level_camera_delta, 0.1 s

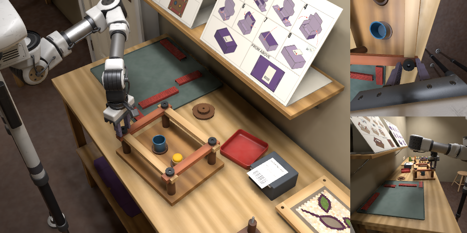R -228 1076 1030, 0 100 0, -54 0 -84, 37. Base. Camera 2018, -3 70 71, 100 4 0

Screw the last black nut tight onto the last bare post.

R500500500499442500500 B500500500
